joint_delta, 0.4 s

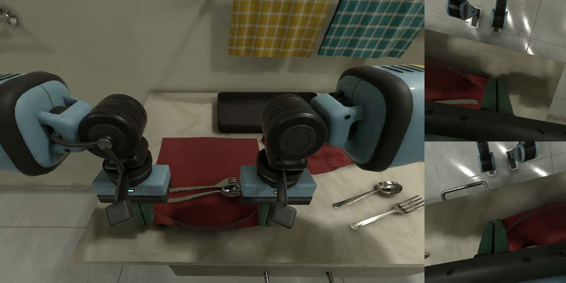R joints 139 32 -104 122 109 -80 86, 374 -104 842, -20 -1 -98, 1 100 -1, 2. L joints 135 37 -100 123 -73 84 -97, 377 131 840, -20 1 -98, 1 100 1, 2. Torso joints 300. Base. Head 0 45. Camera 228 0 1203, 71 0 -71, 0 -100 0

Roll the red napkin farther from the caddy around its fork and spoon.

R475482516379584437400501 L482474515379582556410499 B500500500
